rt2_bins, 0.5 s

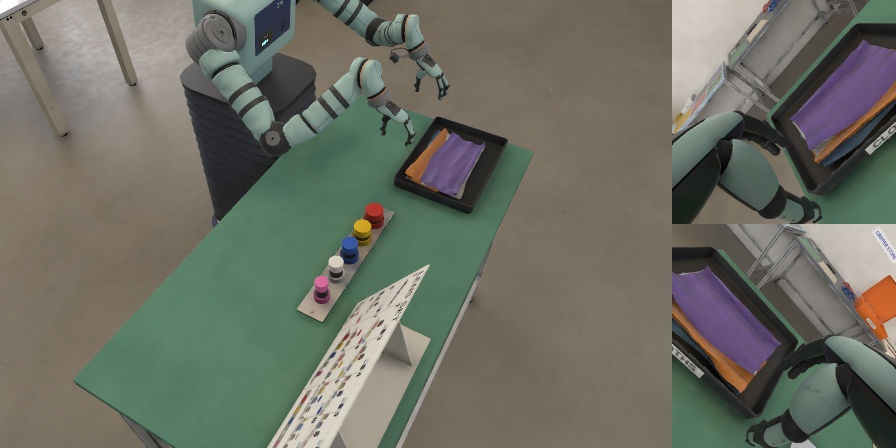R 559 -104 146, 0 0 -100, 100 0 0, 63, tips 13 2 104, 18 77 106, 3 77 105. L 561 132 145, 1 0 -100, -100 0 -1, 63, tips 12 -2 104, 17 -77 106, 3 -77 105. Base. Camera 970 -1185 1103, -32 57 -76, 87 49 0

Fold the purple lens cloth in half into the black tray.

0 83 117 144 128 128 128 12 128 125 128 128 130 128 128 131 128 83 139 143 128 128 128 11 128 132 128 128 125 128 128 124 128 128 128 128
